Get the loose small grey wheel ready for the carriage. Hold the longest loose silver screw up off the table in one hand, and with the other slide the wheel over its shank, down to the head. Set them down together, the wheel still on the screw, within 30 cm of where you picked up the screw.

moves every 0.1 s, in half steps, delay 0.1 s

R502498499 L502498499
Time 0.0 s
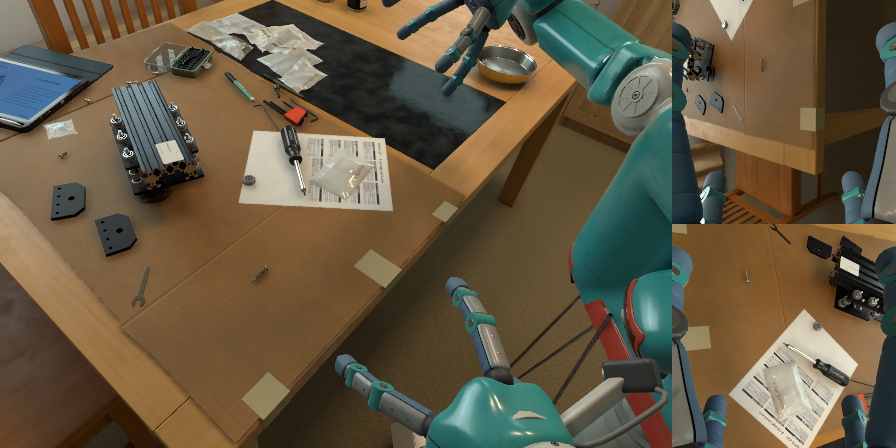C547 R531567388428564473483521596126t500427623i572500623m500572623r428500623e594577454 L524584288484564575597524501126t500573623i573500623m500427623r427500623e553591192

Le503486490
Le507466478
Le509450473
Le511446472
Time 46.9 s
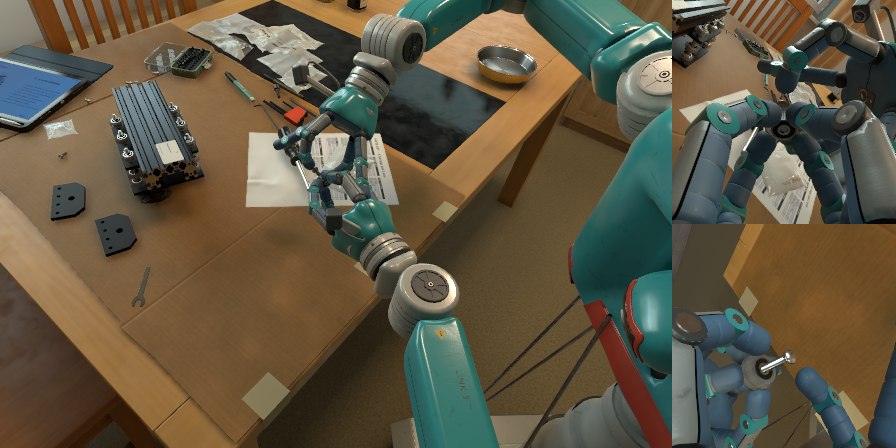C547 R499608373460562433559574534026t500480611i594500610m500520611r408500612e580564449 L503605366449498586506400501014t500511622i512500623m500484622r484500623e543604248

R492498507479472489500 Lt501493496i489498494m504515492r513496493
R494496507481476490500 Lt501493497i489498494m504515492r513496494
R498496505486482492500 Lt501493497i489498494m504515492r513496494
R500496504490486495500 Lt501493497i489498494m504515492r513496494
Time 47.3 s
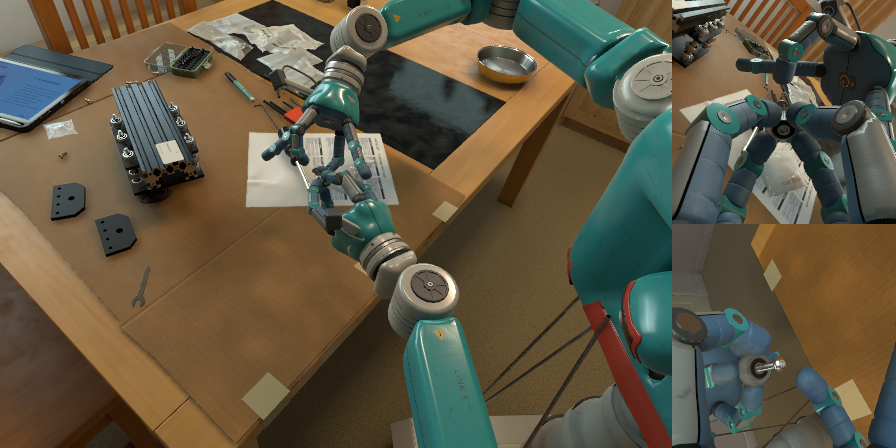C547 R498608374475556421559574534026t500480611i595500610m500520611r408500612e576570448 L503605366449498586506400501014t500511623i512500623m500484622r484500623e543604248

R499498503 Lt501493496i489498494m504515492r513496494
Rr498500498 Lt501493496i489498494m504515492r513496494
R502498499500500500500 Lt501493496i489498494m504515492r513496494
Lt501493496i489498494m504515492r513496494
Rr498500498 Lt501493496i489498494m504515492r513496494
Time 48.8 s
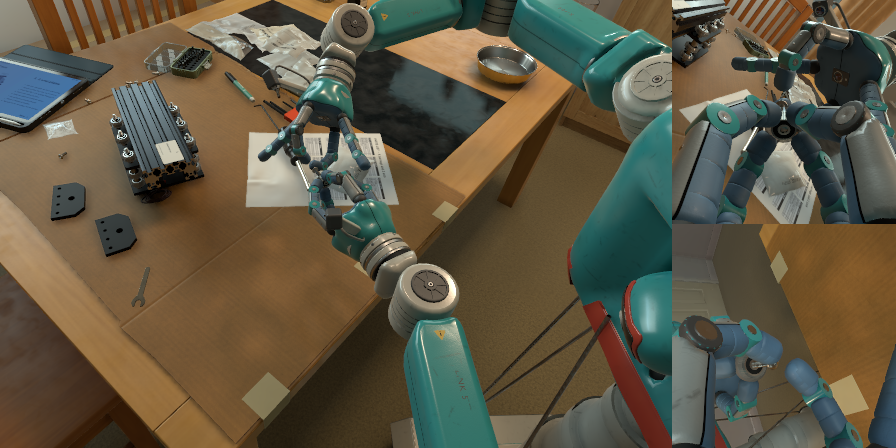C547 R497608376478554419558574534007t500490611i595500610m500510611r408500612e575572448 L503605366449498586506400501014t500511622i512500623m500484622r484500623e543604248

R505498496t500503498m500495497r497500497 Lt501493496i489498494m504515492r513496494
R505498496t500505497i499500501m500493495r501500501 Lt501493496i489498494m504515492r513496494
Rt500499501i502500498m500501501r498500499 L501496502t501493496i489498494m504515492r513496493
R503496497t500501500i502500498m500499500r499500500 L500498504t501493497i489498494m504515492r513496494
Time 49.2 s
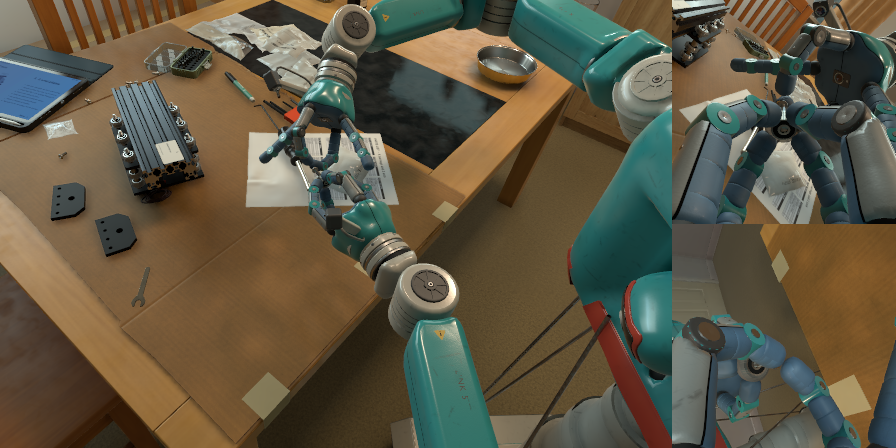C547 R498608375478554419558574534000t500493609i594500611m500505608r405500610e575572448 L503605366449498586506400501014t500511622i512500623m500484622r484500623e543604248

Rt500499502i503500497m500504503r499500499 L498498507t501493497i489498494m504515492r513496494
Rt500500501i503500497m500502502 L498498507t501493497i489498494m504515492r513496494
L496496508t501493496i489498494m504515492r513496494
Ri502500498 L497496510t501493496i489498494m504515492r513496494
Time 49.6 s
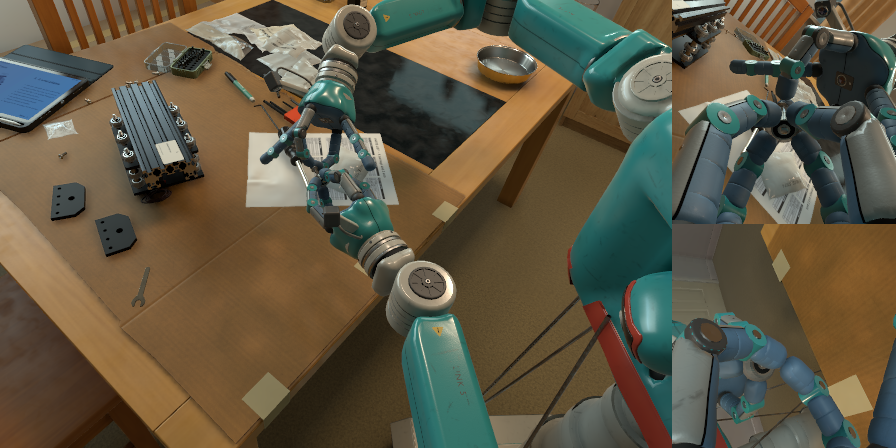C547 R498608375478554419558574534002t500492611i594500611m500507611r404500609e575572448 L503605367449498586506400501014t500511623i512500623m500484622r484500623e543604250

L497498510t501493496i489498494m504515492r513496494
L496498508t501493496i489498494m504515492r513496494
Ri502500498 L496496508t501493496i489498494m504515492r513496494
L496496508t501493496i489498494m504515492r513496494
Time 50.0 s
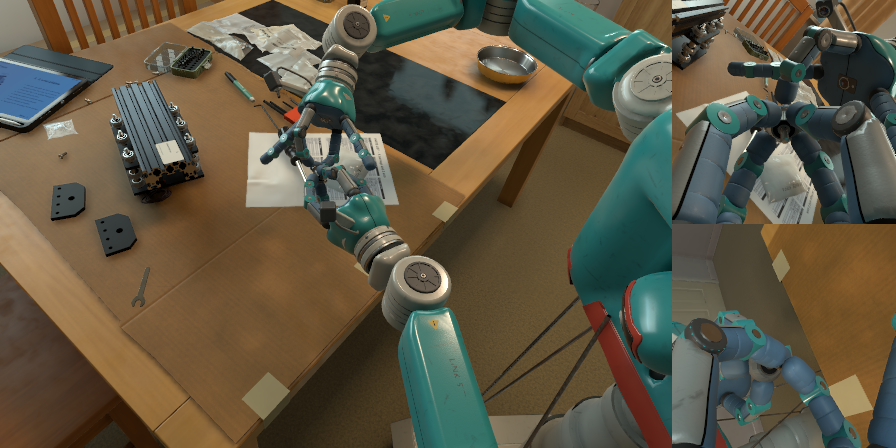C547 R498608375478554419558574534002t500492611i593500611m500508611r404500609e575572448 L501606369449498586506400501014t500511622i512500623m500484622r484500623e544604252

L498498507t501493496i489498494m504515492r513496493
Ri502500498 L498498505t501493496i489498494m504515492r513496493
L499496503t501493497i489498494m504515492r513496494
Ri502500498 L501496502t501493497i489498494m504515492r512496494
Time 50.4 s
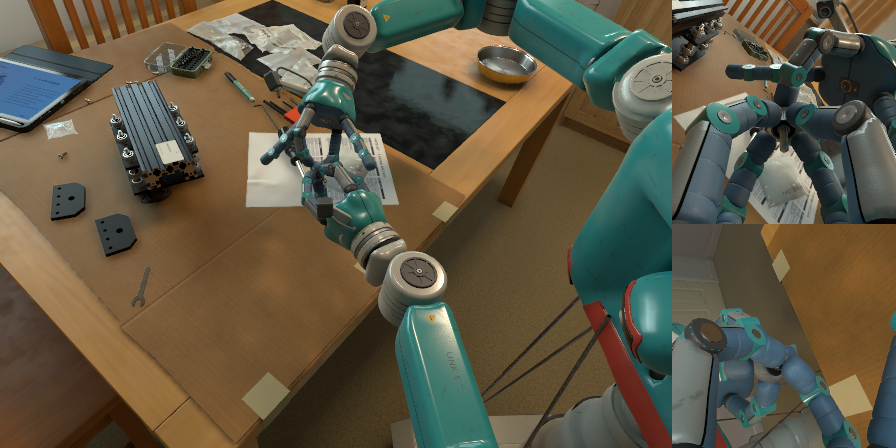C547 R498608375478554419558574534002t500492611i592500612m500508611r404500609e575572448 L500606371449498586506400501014t500511622i512500623m500484622r484500622e544604254

Ri502500498 Lt501493497i489498494m504515492r512496494
Lt501493496i489498494m504515492r512496494
Lt501493496i490498494m504515492r512496494
Lt501493496i490498494m504515492r512496494
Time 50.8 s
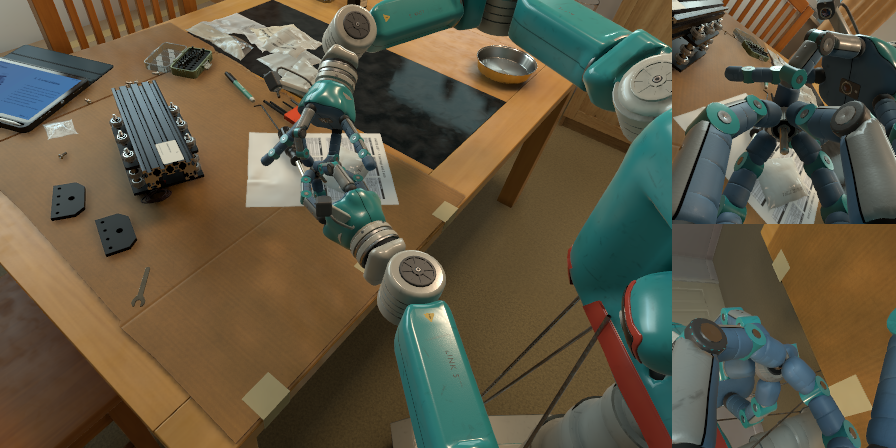C547 R498608375478554419558574534002t500492611i590500614m500508611r404500609e575572448 L501605371449498586506400501014t500511623i512500623m500484622r484500623e544604254

Ri504500497 Lt501493496i489498494m504515492r513496494
L501498502t501493496i489498494m504515492r513496494
L500498504t501493496i489498494m504515492r513496494
Ri503500497 Lt501493496i490498494m504515492r513496494
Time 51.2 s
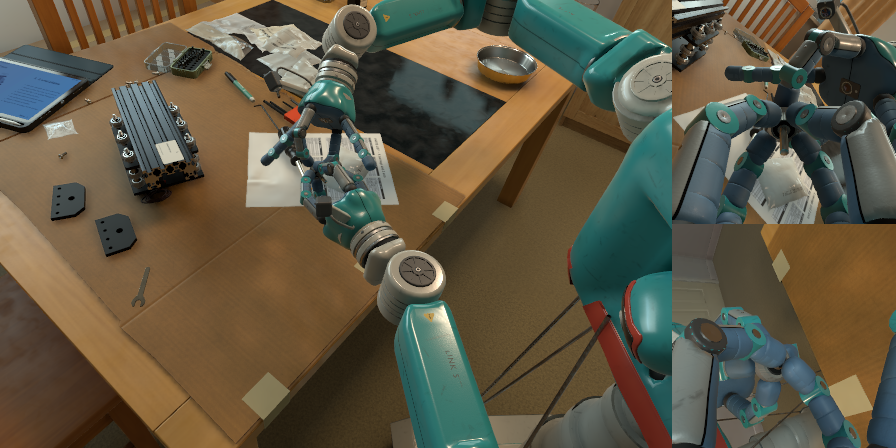C547 R498608375478554419558574534002t500492611i593500612m500508611r404500609e575572448 L500606371449498586506400501014t500511622i512500622m500484622r484500623e544604254

Ri503500497 L501496502t501493496i490498494m504515492r513496493
Ri503500497 Lt501492496i488498494m504517491r515496493
Ri502500498 Lt501493497i490498495m504515492r513496494
R502498499t500495500m500506500 Lt501492496i488498494m504516491r514496493
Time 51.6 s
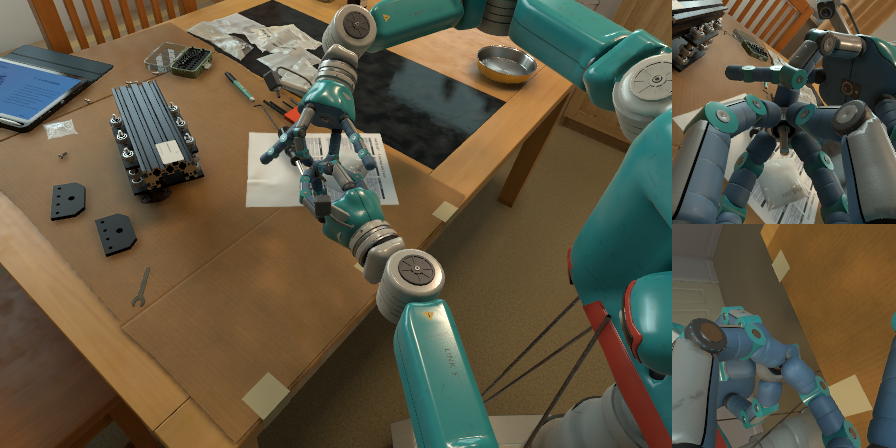C547 R498608375478554419558574534002t500492611i593500612m500508611r404500609e575572448 L500606371449498586506400501014t500511622i512500622m500484622r484500622e544604254

Rt500486500m500517500 Lt501490494i486498492m504518489r516496491
R501500502t500486500i502500498m500520500 Lt501492496i488498494m504517491r514496493
Ri504500496m500513500 Lt501493497i490498495m504515492r512496494
Rm500504500 Lt501494497i489498495m504515492r512496494
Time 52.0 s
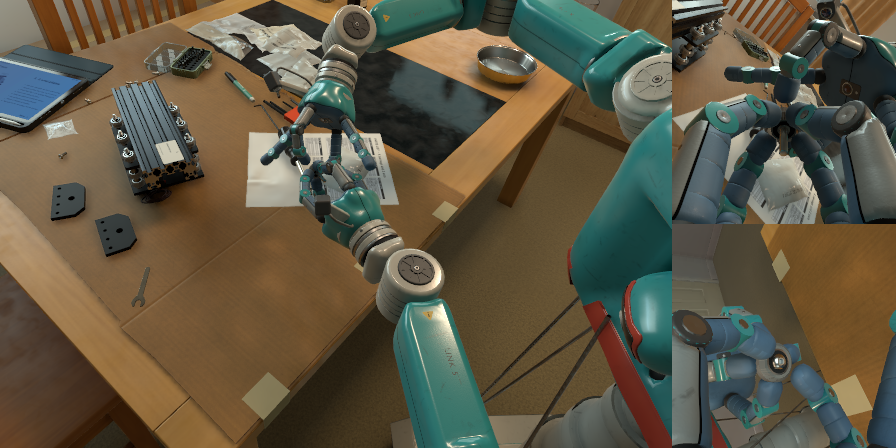C547 R497608375478554419558574534029t500480611i591500613m500522611r404500609e575572448 L500606371449498586506400501014t500511622i512500622m500484622r484500622e544604255

R502496499 Lt501493496i489498494m504515492r512496494
Lt501493496i489498494m504515492r512496494
R503496497 Lt501493496i489498494m504515492r512496494
R505496496 Lt501493496i490498494m504515492r512496494
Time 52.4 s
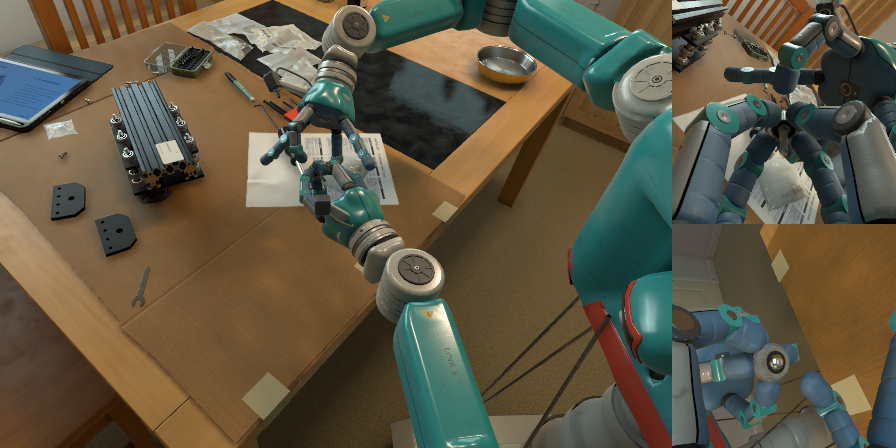C547 R498608375478554419558574534033t500477611i592500612m500523611r404500609e575572448 L500606371449498586506400501014t500511622i512500622m500484622r484500622e544604255

R506496493 Lt501493496i490498494m504515492r513496494
R507496491 Lt501493496i490498494m504515492r513496494
R507496491 Lt501493497i490498495m504515492r513496494
R508498493t500505500m500496501 Lt501493497i490498495m504515492r513496494
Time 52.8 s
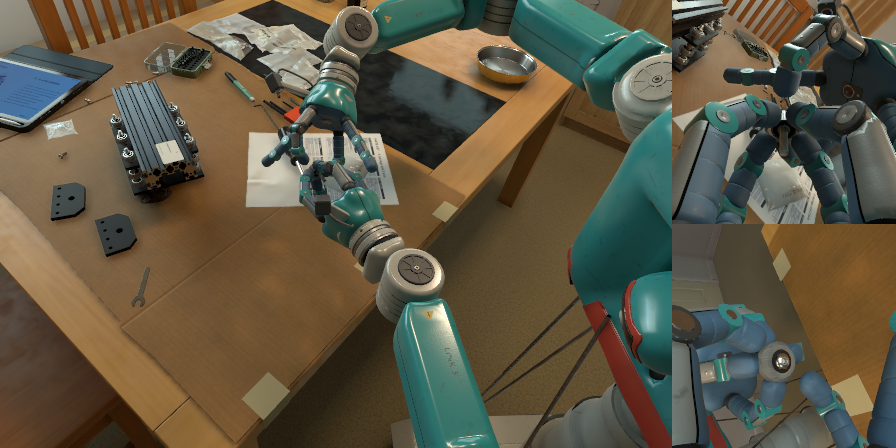C547 R499608373478554419558574534032t500477611i592500612m500523611r404500609e575571448 L500606371449498586506400501014t500511622i512500622m500484622r484500623e544604255

R505498496m500491501 Lt501493497i490498495m504515492r513496494
R503498497m500496500 Lt501493496i489498495m504515492r512496494
Rt500504500m500495500 Lt501493496i489498495m504515492r512496494
Rm500499499 Lt501493496i489498495m504515492r513496494
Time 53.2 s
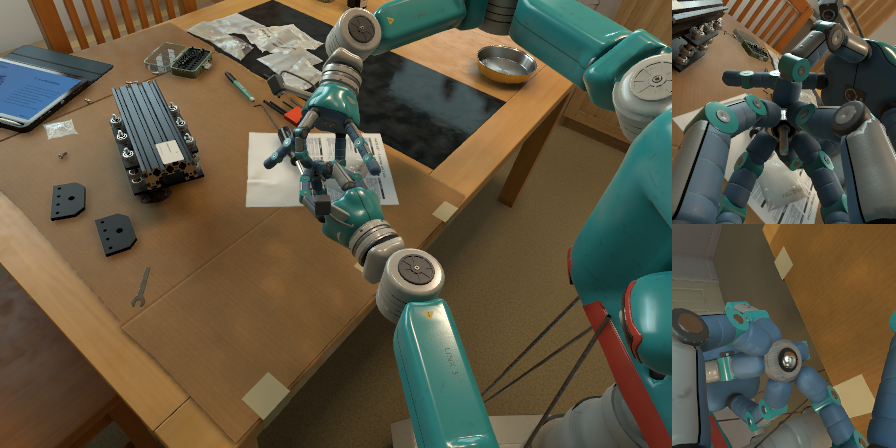C547 R499608372478554419558574534023t500481611i592500612m500518611r404500609e575571448 L500606371449498586506400501014t500511622i512500622m500484622r484500623e544604255

R502496499t500504500 Lt501493496i490498494m504515492r513496493
Rt500500499m500498499 Lt501493496i490498494m504515492r513496493
Rt500502498i503500497m500494497r502500502 Lt501493496i490498494m504515492r513496493
Rt500501498i501500499m500495498r504500503 Lt501493497i489498495m504515492r512496494
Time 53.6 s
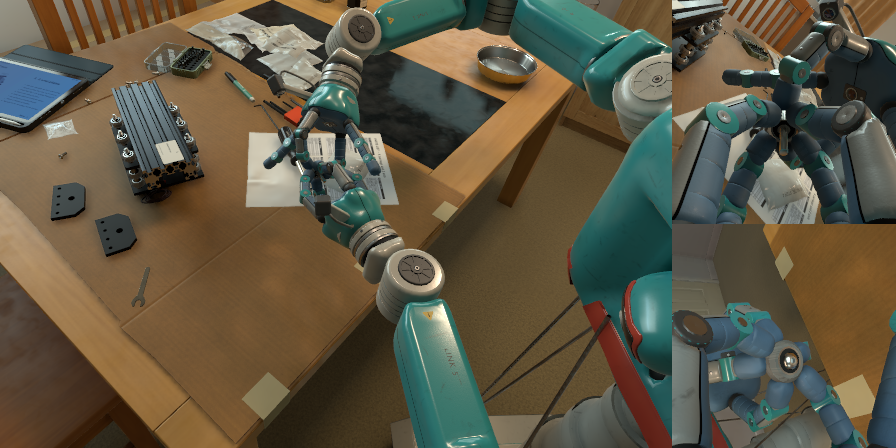C547 R499608372478554419558574534022t500483612i592500612m500518612r404500609e575571448 L500606371449498586506400501014t500511622i512500622m500484622r484500622e544604254

Ri500500499r505500504 Lt501493497i489498495m504515492r512496494
Ri499500500 Lt501493497i489498495m504515492r512496494
Rr505500504 Lt501495497i493499496m503511495r509497496
Rr505500503 Lt500499499i498500499m501503499r503499499
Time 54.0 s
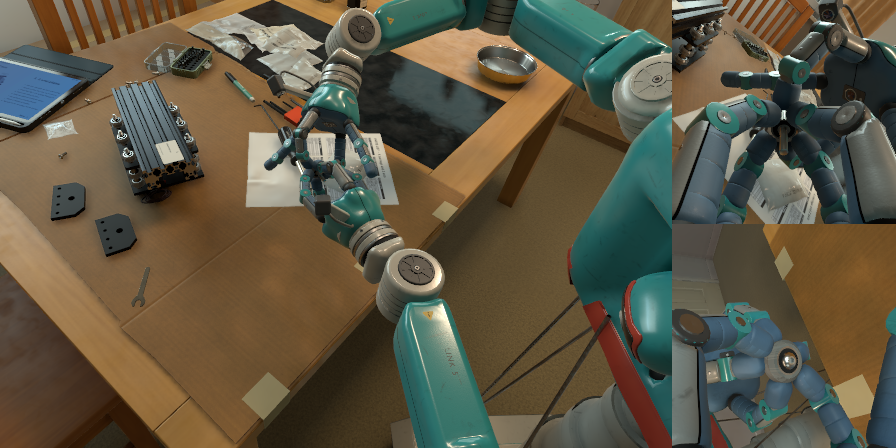C547 R499608372478554419558574534021t500482611i589500615m500517611r409500612e575571448 L500605371449498586506400501014t500511623i512500623m500484622r484500622e544604254

Rm500496498r504500503 Lt500501500i501500500m500499500r499500500
Rr503500502 Lt500502500i502500500m500498500r498500500
Rt500502499i503500498 Lt500503500i503500500m500496500r497500500
Rr502500501 Lt500506500i505500500m500495500r496500500
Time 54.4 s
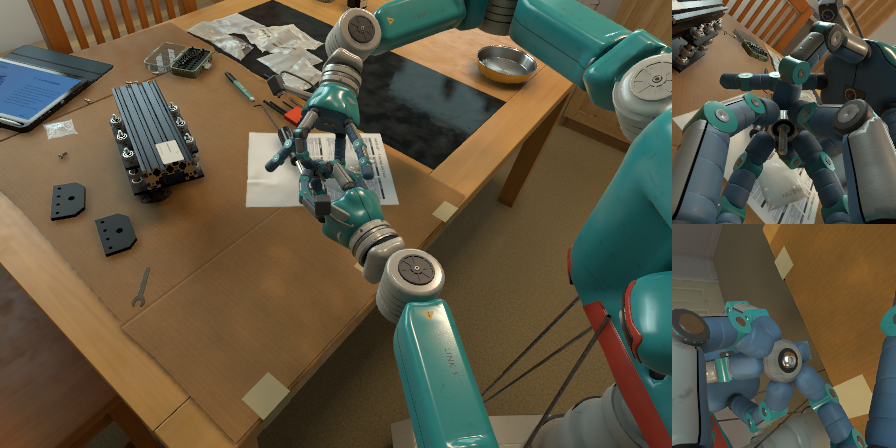C547 R499608372478554419558574534020t500482611i587500616m500516611r413500616e575571448 L500605371449498586506400501018t500513623i514500623m500482622r482500623e544604254

Rm500496498r502500501 Lt500514500i513500500m500489500r489500500
Rt500503499 Lt500516500i511500500m500492501r491500500
Rr501500501 Lt500509500m500496500r495500500
Rm500496498r501500501 Lt500502500m500499500
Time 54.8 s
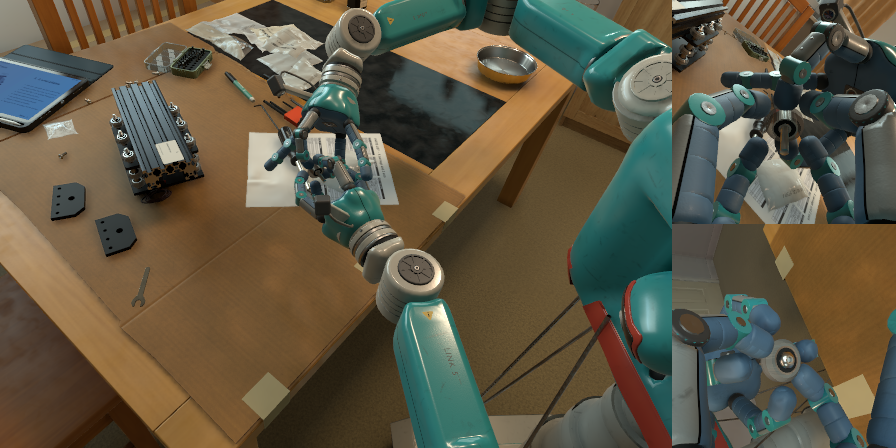C547 R499608372478554419558574534019t500483611i590500614m500516611r415500617e575571448 L500606371449498586506400501040t500527623i524500623m500473623r474500623e544604255

Ri499500501r502500501
Rm500495498
Rt500503498r502500501
Ri499500501
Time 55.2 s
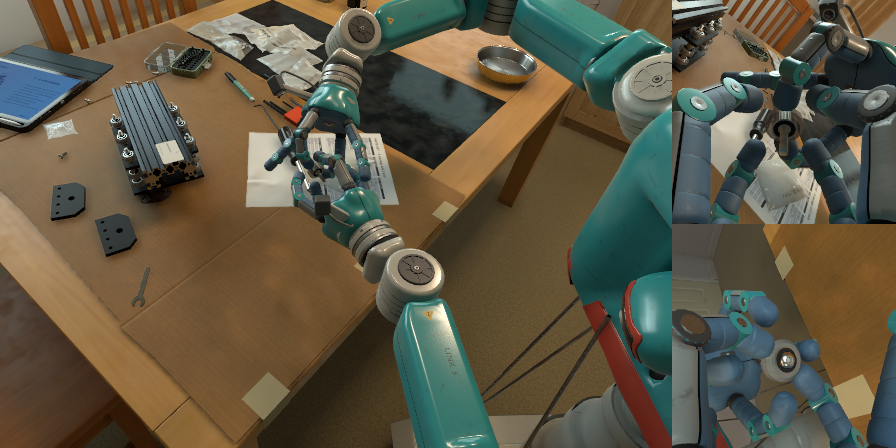C547 R499608372478554419558574534019t500483611i589500615m500516611r417500618e575571448 L500606371449498586506400501040t500527623i526500623m500473622r473500623e544604255

Rm500495497r501500501 L503498497
Rt500504498i499500501r502500501 L506498493
Rm500494497 L508498488
Ri499500501r502500501 L513496483
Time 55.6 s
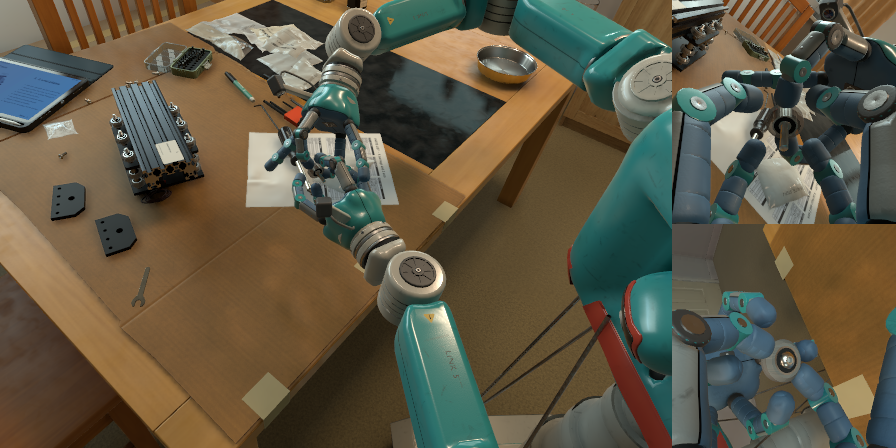C547 R499608372478554419558574534019t500483611i588500615m500516611r419500619e575571448 L501606370449498586506400501040t500527623i526500623m500473622r473500623e544604253

L516496473
L524498461
R502498499 L531498452
R499500498504500499500 L536492442
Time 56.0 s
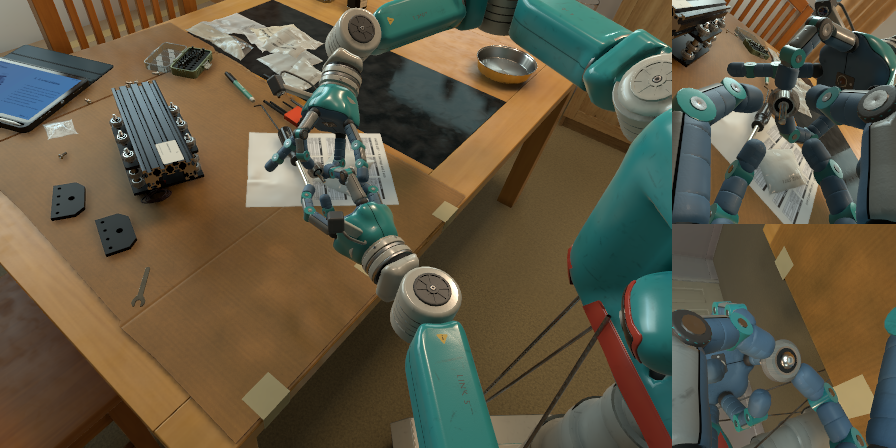C547 R499608372478554419558574534019t500483611i588500616m500516611r420500620e575571448 L506606362449498586506400501040t500527623i526500623m500473622r473500623e543604244

R496506495509502497500 L540484434
R490512489516504492500 L542482433
R484518487521504488500 L540484436
R479526484527506486500 L535486444
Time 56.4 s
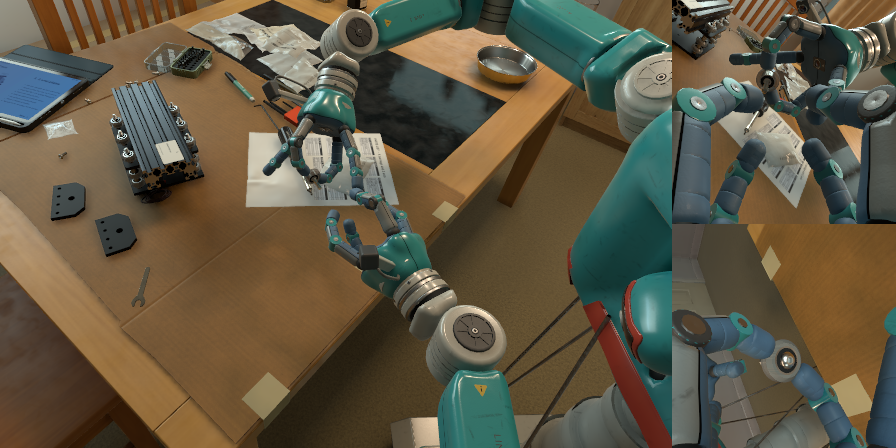C547 R497611371480564426563567540019t500483611i588500616m500516611r420500620e570570445 L514603348449498586506400501040t500527623i526500623m500473622r473500623e542603230

R476530481532508484500 L528488454
R477530479535508485500 L523488464
R476530481535508485500 L517490472
R476530481533510486500 L513492483e508504482
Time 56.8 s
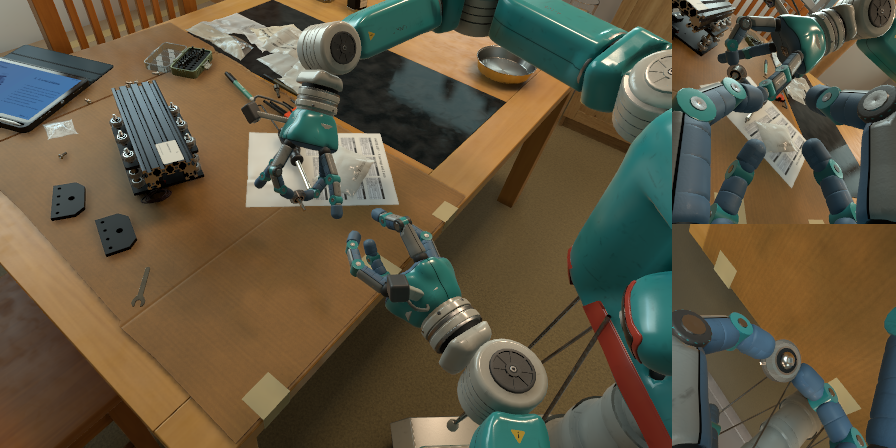C547 R492619367485582444572547551019t500483611i588500616m500516611r420500620e559569438 L519601340449498586506400501040t500527623i526500623m500473622r473500623e543602221

R475530479533510486500 L507496491
R477532479533510486500
R477534479534510488500
R476532481534510488500
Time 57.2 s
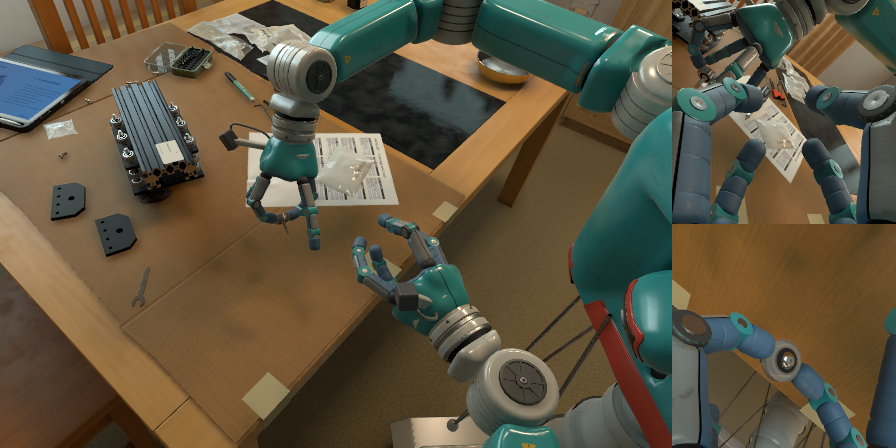C547 R486627363491594467580526554019t500483611i588500616m500516611r420500620e547568426 L519601339449498586506400501040t500527623i526500623m500473622r473500623e544603220

R478530480534510488500
R478532480533510490500 L502496499
R480536482531508491500
R486538486525506493500
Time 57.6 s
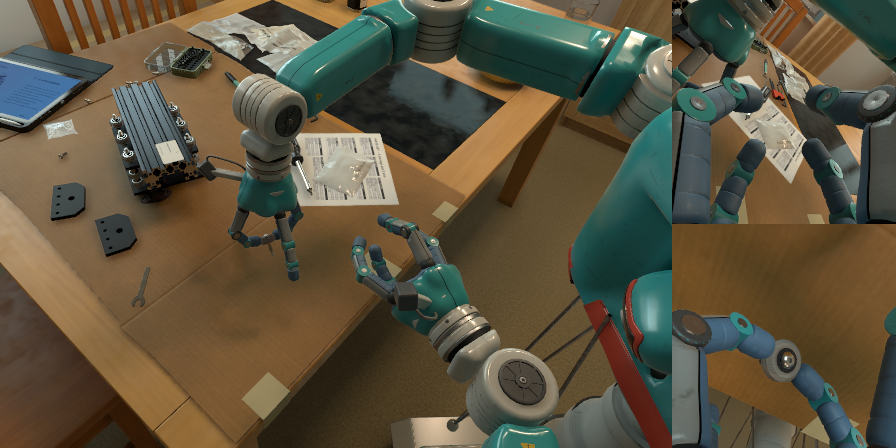C547 R481634360498600491585506552019t500483611i588500616m500516611r420500620e537569411 L519601339449498586506400501040t500527623i526500623m500473622r473500623e544603220

R490538489518504496500
R496540495
R499538498504502499500
R500532500
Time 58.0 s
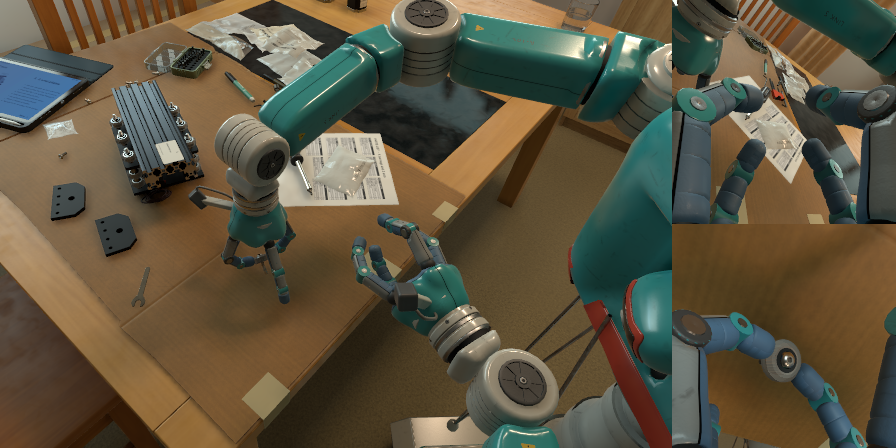C547 R480643359501600500586500551019t500483611i588500616m500516611r420500620e534573404 L519601339449498586506400501040t500527623i526500623m500473622r473500623e544603220

R502524499
R503516501
R503510501
R502506499
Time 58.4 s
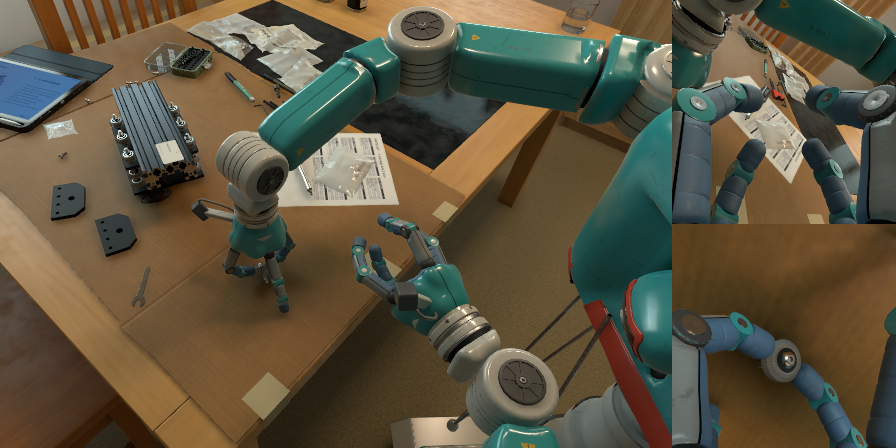C547 R480648359501600500586500550019t500483611i588500616m500516611r420500620e534575403 L519601339449498586506400501040t500527623i526500623m500473622r473500623e544603220

R502504499
R502502499
hold
Ri499500501m500493496r501500501
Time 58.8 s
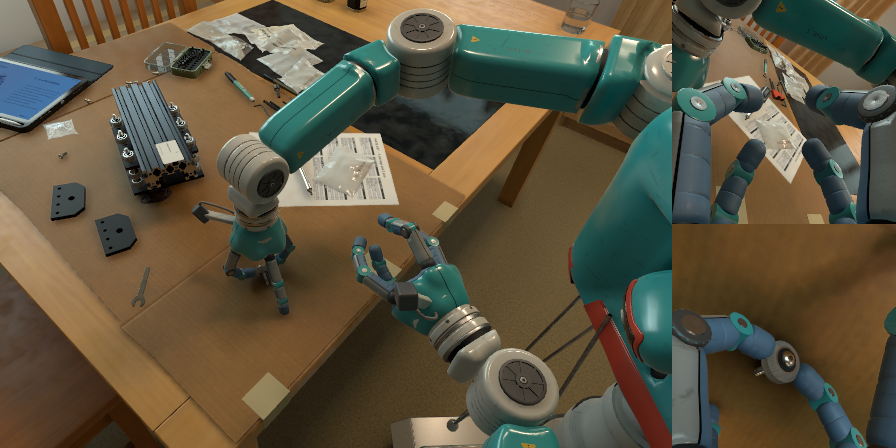C547 R480649359500600500586500550019t500483611i588500616m500516611r420500620e534576403 L519601339449498586506400501040t500527623i526500623m500473622r473500623e544603220

Ri498500501r503500501
Rr504500502
Ri498500501m500493496
Ri496500502r504500502
Ri495500503
Rt500502499i498500501m500496498r502500501
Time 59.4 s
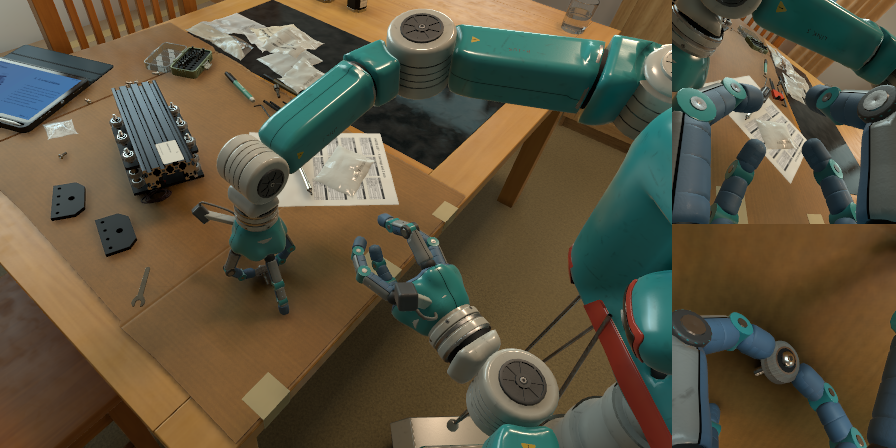C547 R480649359501600499586500550019t500483611i583500618m500516611r421500620e534576403 L519601339449498586506400501040t500527623i526500623m500473622r473500623e544603220

Rt500501500i501500499m500499500r501500500
Rt500499500i502500499m500501500r499500500
Rt500497500i501500500m500503500r500500501
Rt500496500i501500500m500504500r501500500
Rt500493501i502500499m500507500r498500499
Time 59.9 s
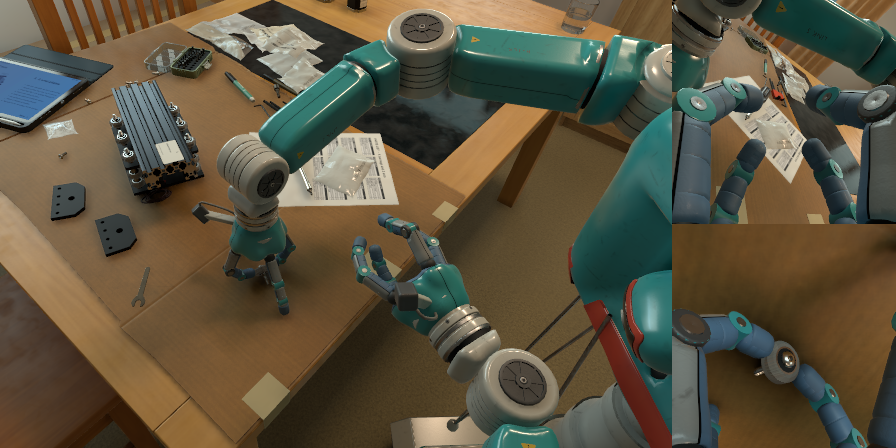C547 R480649359500600500586500550022t500482611i586500617m500518611r419500620e534576403 L519601339449498586506400501040t500527623i526500623m500473622r473500623e544603220

R502500499t500491500i504500497m500510500r491500494
Rt500493500i507500494r489500493
Rr489500493
Rr490500492
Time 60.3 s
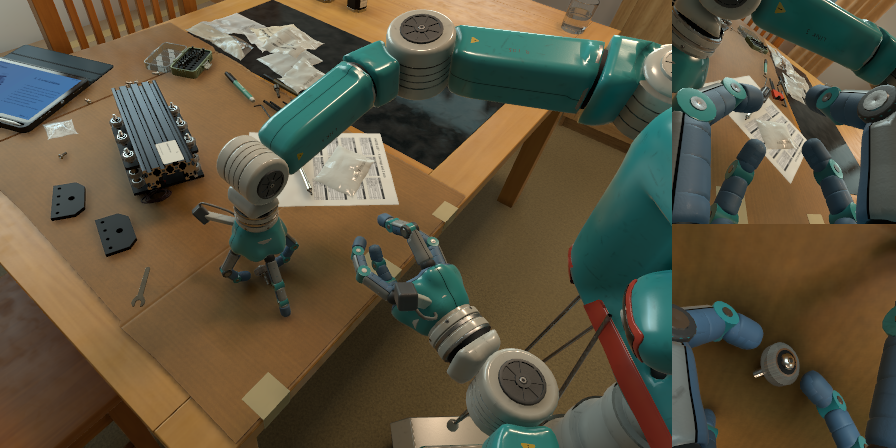C547 R480649359501600500586500550040t500473611i588500615m500526611r412500615e534576403 L519601339449498586506400501040t500527623i526500623m500473622r473500623e544603220

Rr494500495
hold
Rr497500497
Rr498500498
Rr498500498
R500492500
R501486502r497500497
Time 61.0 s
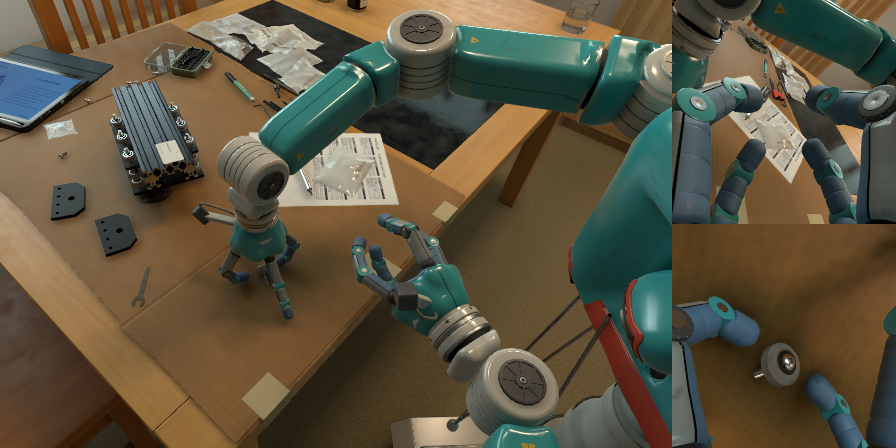C547 R480649359501600500586500550042t500472611i589500615m500528611r406500610e534576402 L519601339449498586506400501040t500527623i526500623m500473622r473500623e544603220

R503478501
R502468499
R502452499
R503440501
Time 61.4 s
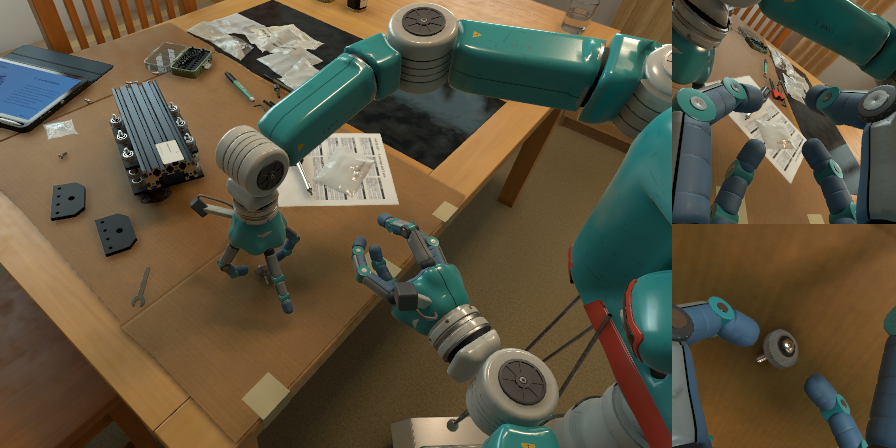C547 R480643359500600500586500550042t500472611i589500615m500528611r406500610e534573404 L519601339449498586506400501040t500527623i526500623m500473622r473500623e544603220

R502434499
R502436499
R502446499
R501460502
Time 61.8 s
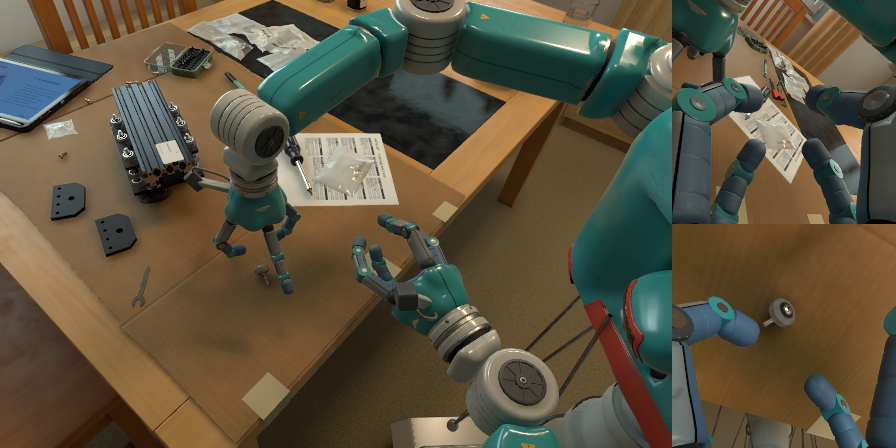C547 R480630359500600500586500550042t500472611i589500615m500528611r406500610e535566405 L519601339449498586506400501040t500527623i526500623m500473622r473500623e544603220

R501472502
R502484499
R502492499
hold
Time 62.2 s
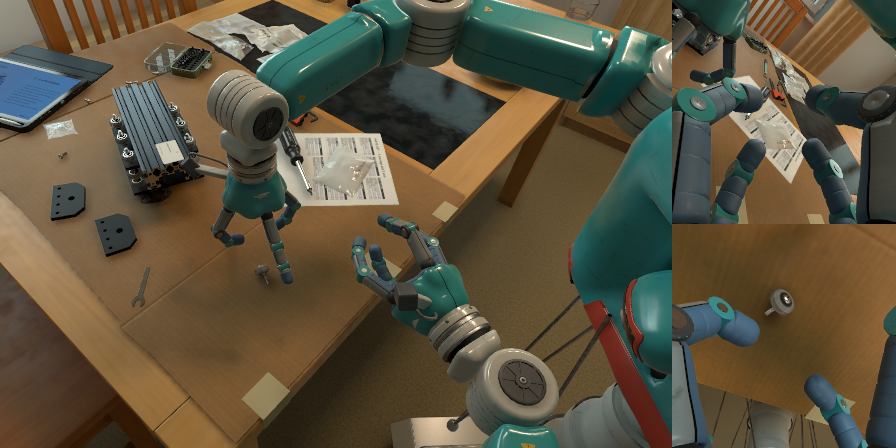C547 R480627359500600500586500550042t500472611i589500615m500528611r406500610e535564405 L519601339449498586506400501040t500527623i526500623m500473622r473500623e544603220

hold
hold
hold
hold
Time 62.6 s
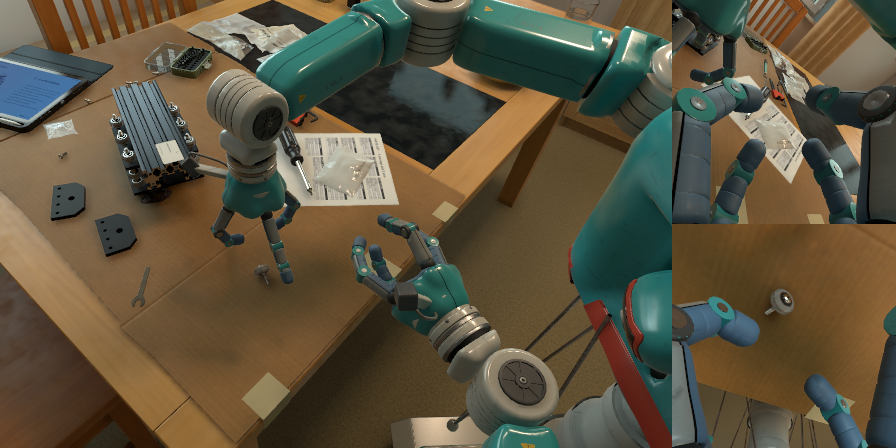C547 R480627359500600500586500550042t500472611i589500615m500528611r406500610e535564405 L519601339449498586506400501040t500527623i526500623m500473622r473500623e544603220

hold
hold
hold
hold
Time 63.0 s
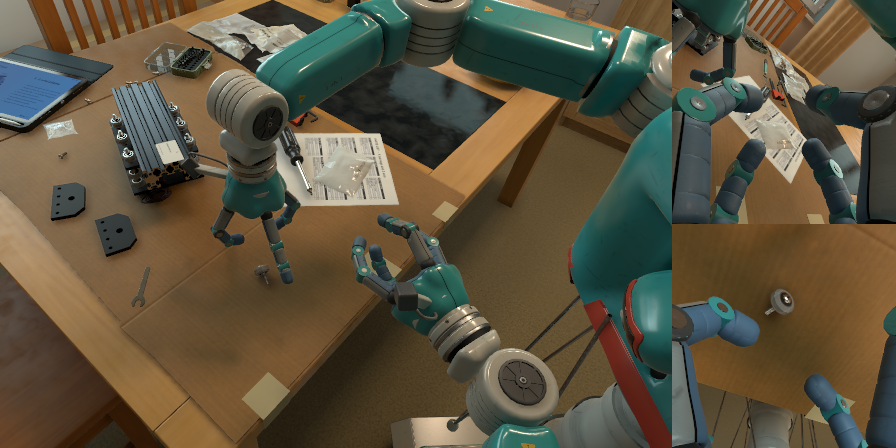C547 R480627359500600500586500550042t500472611i589500615m500528611r406500610e535564405 L519601339449498586506400501040t500527623i526500623m500473622r473500623e544603220

done
